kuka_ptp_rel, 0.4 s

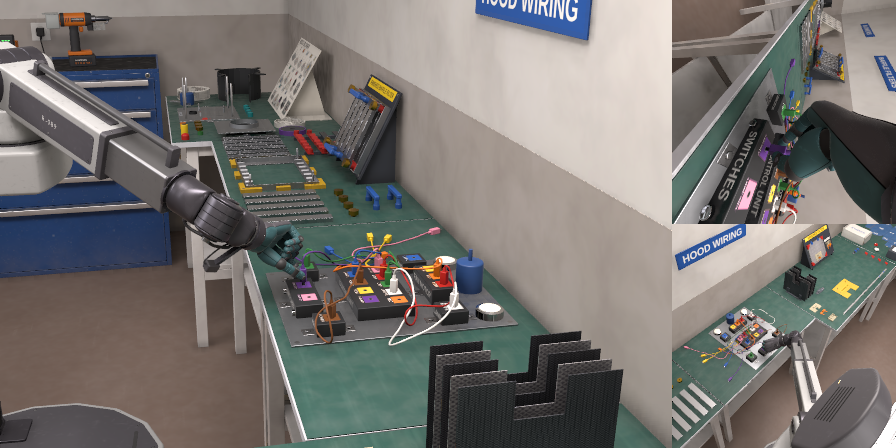R joints 45 72 135 60 -74 -161, 615 -321 58, 72 -11 -69, 16 99 1, 0, tips 16 37 121, 16 59 122, 7 32 70, -7 29 64, -17 31 57. Torso joints 698. Base. Camera 452 -1829 678, 15 93 -33, 99 -15 0

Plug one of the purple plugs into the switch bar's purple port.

PTP_REL {A1 -1.48, A2 2.40, A3 17.0, A4 -7.09, A5 -3.31, A6 10.57}
SET_thumb({thumb_x 0.0, thumb_y -1.3, thumb_z 1.0})
SET_index({index_x 0.2, index_y 1.4, index_z -0.3})
